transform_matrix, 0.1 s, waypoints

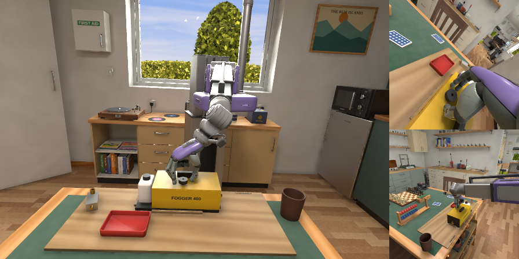R 600 -358 418, 1 1 -100, -12 -99 -1, 42, tips 15 19 122, 24 76 123, 6 76 123, -9 31 78, -19 32 70. Base. Camera 1175 -510 758, -92 29 -28, 29 96 5
matrix: 0.993 -0.118 0.010 0.600 -0.118 -0.993 0.006 -0.358 0.009 -0.007 -1.000 0.418; gripper: 0.042; thumb: 0.015 0.019 0.122; index: 0.024 0.076 0.123; middle: 0.006 0.076 0.123; ring: -0.009 0.031 0.078; little: -0.019 0.032 0.070
base: 0.000 0.000 0.000

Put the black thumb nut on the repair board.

matrix: 0.816 -0.578 -0.002 0.600 -0.578 -0.816 0.001 -0.358 -0.002 0.000 -1.000 0.418; gripper: 0.035; thumb: 0.015 0.023 0.122; index: 0.024 0.070 0.123; middle: 0.006 0.071 0.123; little: -0.018 0.032 0.071
